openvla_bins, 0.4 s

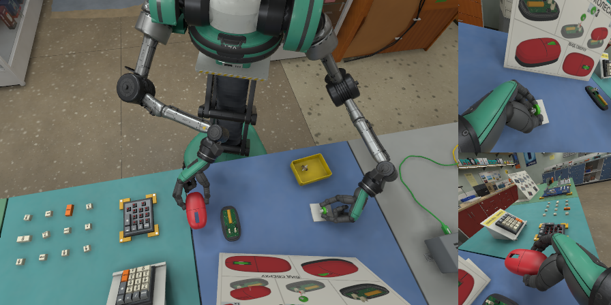R -105 153 772, 14 97 22, -98 17 -12, 53, tips 15 13 124, 24 80 125, 6 81 125, -10 43 56, -22 42 51. L 313 191 826, -85 18 50, -4 -96 27, 10, tips 15 -29 124, 15 -63 125, 7 -44 71, -10 -40 63, -21 -39 56. Base. Camera 1670, 3 -48 -88

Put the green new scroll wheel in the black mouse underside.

128 128 128 128 128 128 101 127 128 128 128 128 128 128 128 128 128 128 128 128 128 128 126 116 105 128 128 128 0 127 134 129 128 123 130 128 128 125 128 128 126 128 127 126 128 128 128
